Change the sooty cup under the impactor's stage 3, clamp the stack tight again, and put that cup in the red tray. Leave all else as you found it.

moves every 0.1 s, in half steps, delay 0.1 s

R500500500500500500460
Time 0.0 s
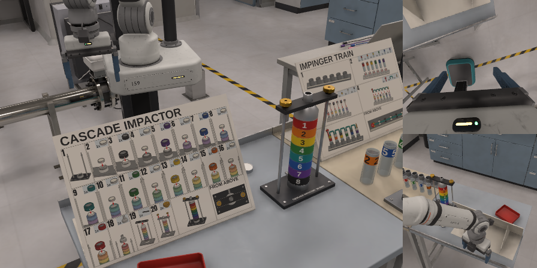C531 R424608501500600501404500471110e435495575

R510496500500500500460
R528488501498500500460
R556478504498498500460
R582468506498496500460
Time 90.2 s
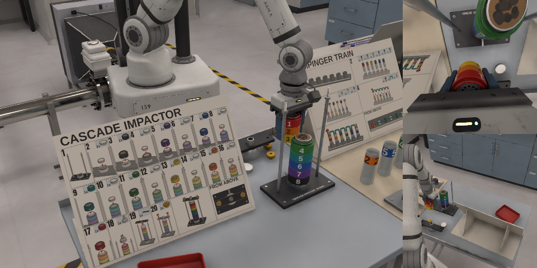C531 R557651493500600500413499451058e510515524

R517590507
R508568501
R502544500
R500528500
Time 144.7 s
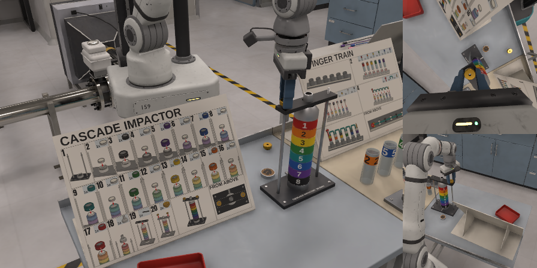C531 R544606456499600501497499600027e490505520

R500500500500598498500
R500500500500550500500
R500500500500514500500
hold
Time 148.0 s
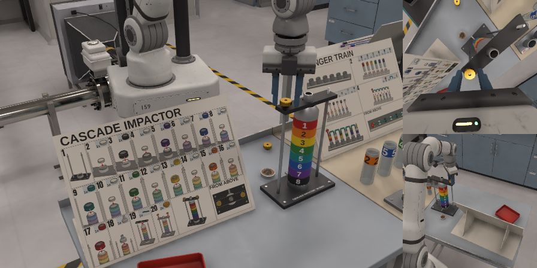C531 R544606456500600500600500493037e490505520

R500500500500426502500
R500498500500472500500
hold
R498500502500500500500
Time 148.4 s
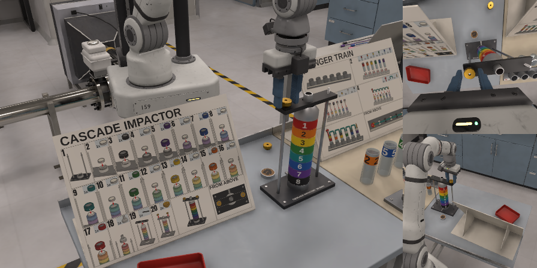C531 R544606456500600500589500546037e490505520

R500500502500500500463
hold
hold
hold
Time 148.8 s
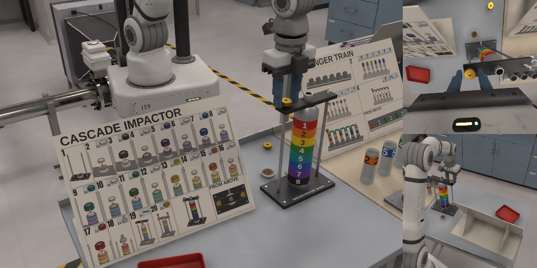C531 R544606456500600500588500547033e490505520

hold
hold
R500500500500508500500
R500500500500550500500
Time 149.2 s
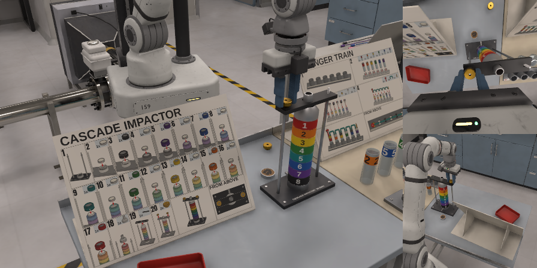C531 R544606456500600500588500547027e490505520

R500500500500596500500
R500502500500618498500
R500502500500624498500
R500502500500624498500
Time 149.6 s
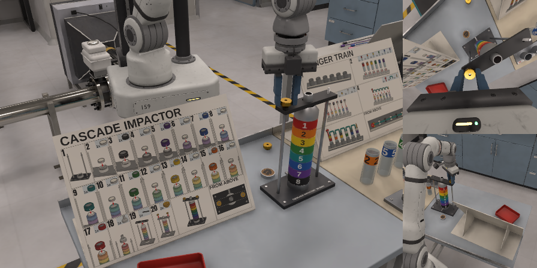C531 R544606456500600500600500503027e490505520

R500502500500624498500
R500502500500624498500
R500502500500626498500
R500502500500626498500
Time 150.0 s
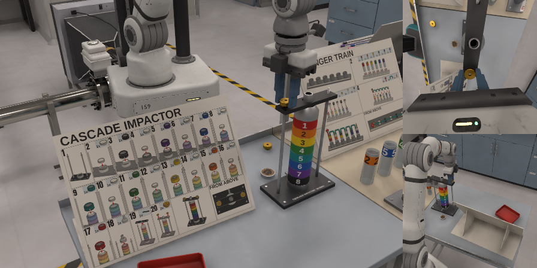C531 R544606456499600500556500417027e490505520

R500502500500624498500
R500502500500624498500
R500502500500624498500
R500502500500624498500
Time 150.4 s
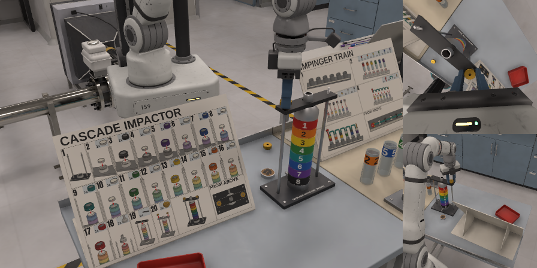C531 R544606456500600500470500405027e490505520

R500502500502624498500
R500502500502624498500
R500502500500626498500
R500502500500626498500
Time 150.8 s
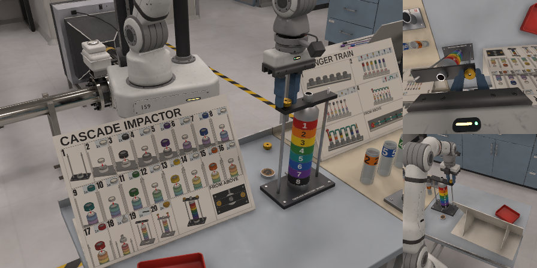C531 R544606456499600500412499453027e490505520

R500502500501624496500
R500502500501624496500
R500502500500624498500
R500502500500624498500
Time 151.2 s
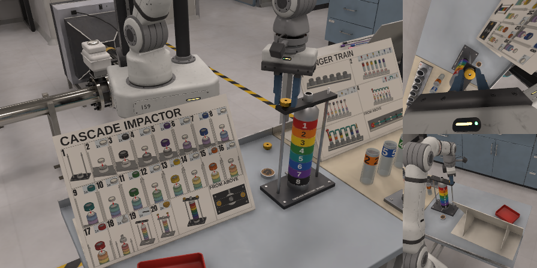C531 R544606456499600500408499540027e490505520

R500502500500624498500
R500502500500626498500
R500502500500626498500
R500502500500624498500
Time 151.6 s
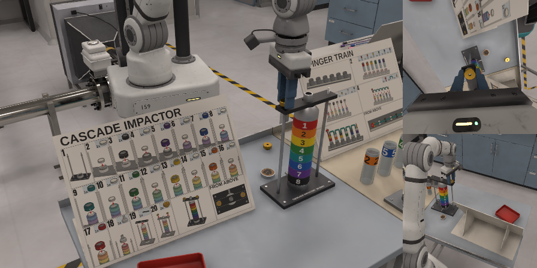C531 R544606456499600500485500599027e490505520

R500502500500616498500
R500502500500574498500
R500502500500530500500
hold
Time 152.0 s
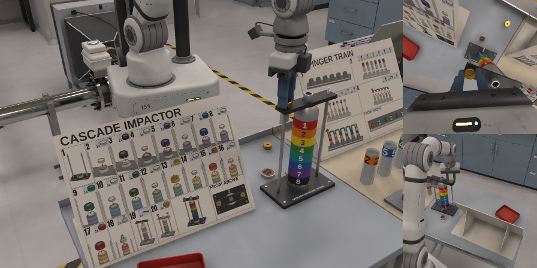C531 R544606456500600500555500584027e490505520

hold
R500502500500498500510
R500502500500490500500
R500502500500448500500
